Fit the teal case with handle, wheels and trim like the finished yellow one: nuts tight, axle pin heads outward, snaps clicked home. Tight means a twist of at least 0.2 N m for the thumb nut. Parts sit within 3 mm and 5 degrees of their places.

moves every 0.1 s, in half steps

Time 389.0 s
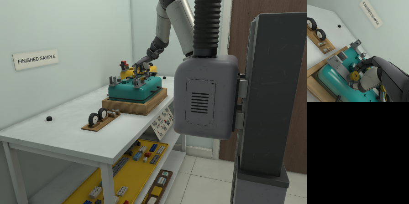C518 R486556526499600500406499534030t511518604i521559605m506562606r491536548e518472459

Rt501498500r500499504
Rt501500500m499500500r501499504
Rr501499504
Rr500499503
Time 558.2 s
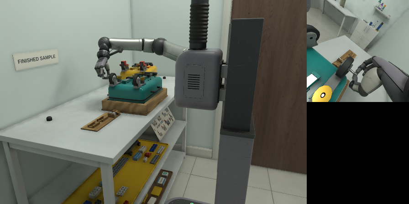C518 R442558524523597492465500406003t515526590i515548592m506538553r492536546e510521554

R513498494
R511498494
R509498494t500504499i501495497
R509498494
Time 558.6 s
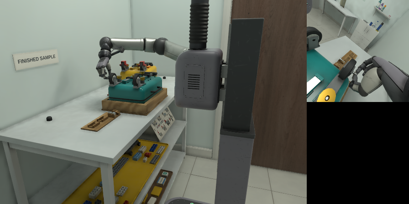C518 R444558523523597492466500406003t515526590i515548592m506538553r492536546e512520555

hold
hold
R502498498
hold
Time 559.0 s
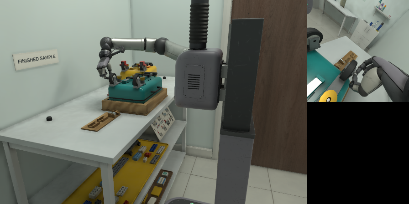C518 R444558523523597492465500406004t515526590i515547591m506538553r492536546e513520556

hold
hold
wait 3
Rt500502499i500498499
Rt500499500i500499500
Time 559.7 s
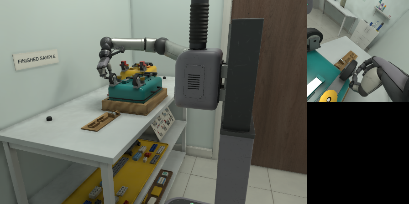C518 R444558523523597492466500406004t515526590i515548591m506538553r492536546e513520556

Rt500498500i500501500
Rt500497500i500503500
Rt500496500i500504499
Rt499493501i499510500m500499502r500499502
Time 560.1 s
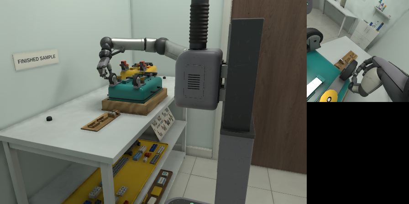C518 R444558523523597492466500406008t515523590i515550592m506538553r492536546e513520556

Rt500497500i499508500m500500505r500499504
Rt499499500m500499506r500499504
Rm500500505r500499505
Rm500500504r500499504
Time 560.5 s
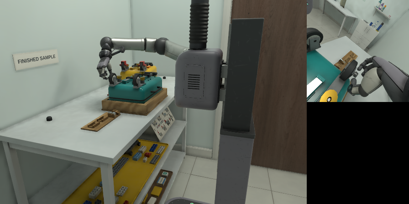C518 R444558523523597492465500406015t514519591i514559592m506536559r492535551e513520556

R494498499r500499504
R483498505
R481500513m500500501
R491502525
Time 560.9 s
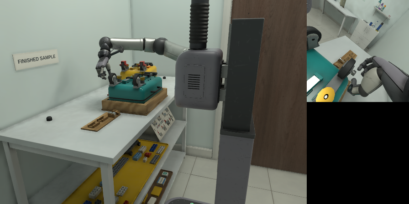C518 R443558524523597492465500406016t514519591i514559592m506537561r492534555e511520555

R505502527
R514502523
R518500513
R518500501
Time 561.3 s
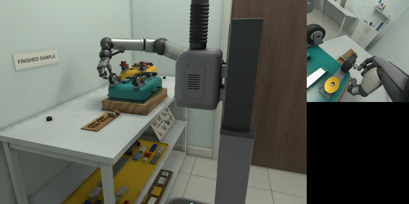C518 R444558528523597492465500406016t514519591i514559592m506537562r492534555e512521556

R515498497
hold
hold
hold
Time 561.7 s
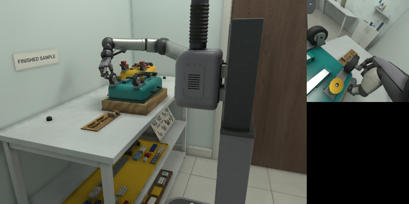C518 R445558528523597492465500406016t514519591i514559592m506537562r492534555e514521557

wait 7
R503500496i499500500
R505500497
hold
hold
Ri500499500
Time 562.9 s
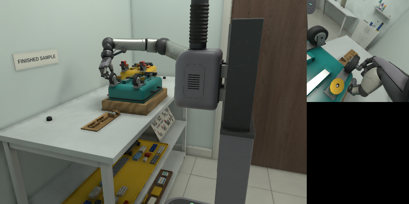C518 R446559528524597492465500406016t514519591i514559592m506537562r492534555e514521557

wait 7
R503478496
R503458496
R503430496i500499499e495482493
R503416496i500500499
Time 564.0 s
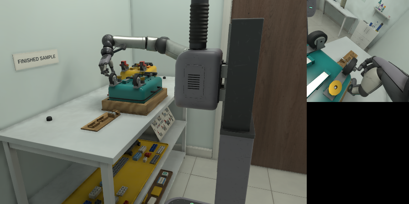C518 R446553528524597492465500406015t514519591i514558591m506537562r492534555e514519556

R500418498
R500434498i500501501
R500458498
hold
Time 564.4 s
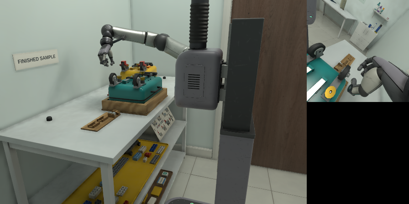C518 R446543528523597492465500406016t514519591i514559592m506537562r492534555e513515554

hold
hold
hold
B496503500
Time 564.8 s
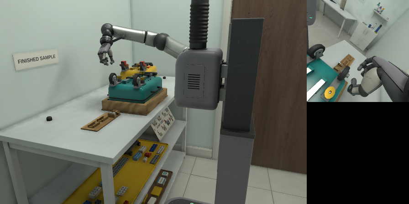C518 R446541528523597492465500406016t514519591i514559592m506537562r492534555e513515554

B487511500
R503496494 B476520501
B470525501
B472523501
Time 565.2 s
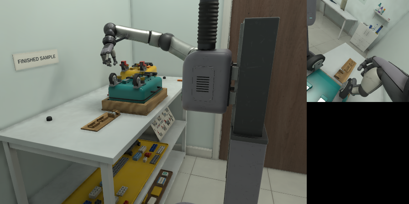C518 R452541518523597492466500406016t514519591i514559592m506537562r492534555e519514545

B483514500
hold
hold
hold
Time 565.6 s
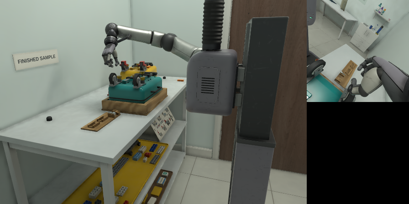C518 R454541514524597492466500406016t514519591i514559592m506537562r492534555e522515540

hold
hold
hold
hold
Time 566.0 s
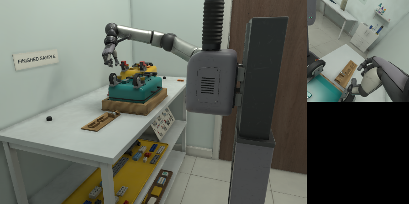C518 R454541513523597492466500406016t514519591i514559592m506537562r492534555e521515540

R501504494500520500500
R502508486502542502500
R504516480502570502500
R507520475502590502500
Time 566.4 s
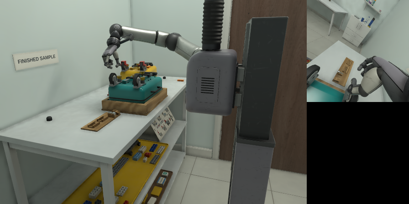C518 R454543512521597488448501415016t514519591i514559592m506537562r492534555e527514543

R505524472502604502500e593498539
R506524469503608505500
R506526469503610505500
R506526467503610505500
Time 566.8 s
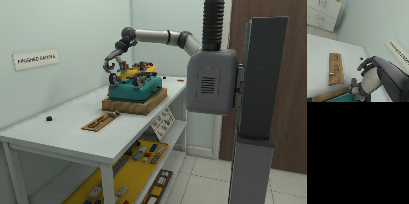C518 R455548507508598481406502467016t514519591i514559592m506537562r492534555e541513548

R506528465502610502500e530462493
R504532464502610502500e503454482
R502542466502610502500e475450471
R502552468504612503500e447446456
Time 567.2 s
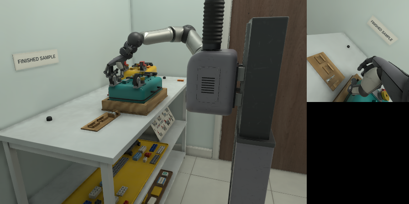C518 R456554501496598481404502528016t514519591i514559592m506537562r492534555e543505546

R502560468504612501500e421448443
R502564468504612501500e399454427
R502566468504612501500e385466414
R502566468504612501500e379482403
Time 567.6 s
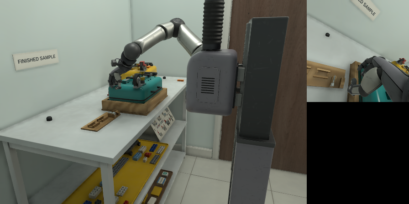C518 R456565497487599489440501580016t514519591i514559592m506537562r492534555e529498535

R502568466504612499500e382502401
R502566466502610498500e388522402
R502564466503606496500e400538411
R502560468500600498500e416546424
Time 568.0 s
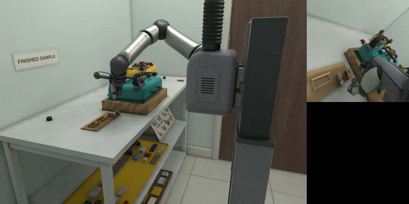C518 R456576492485599500498500600016t514519591i514559592m506537562r492534555e510499520

R501550472500582498500e437544442
R502538480500560498500e456538460
R502522488500536498500
hold
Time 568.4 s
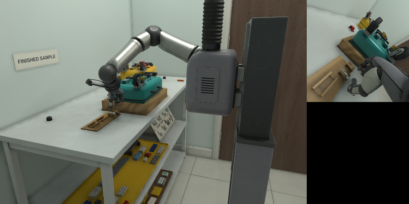C518 R456582489487599504531500595016t514519591i514559592m506537562r492534555e501506512

hold
hold
hold
R500498498
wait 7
R500500500
hold
hold
R499512506500498502500
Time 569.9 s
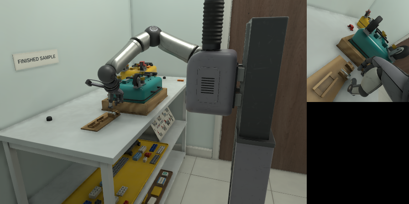C518 R456583489487599504532500595016t514519591i514559592m506537562r492534555e501506511

R498526510
R498538510
R499540506502498500500
R500536502502498500500
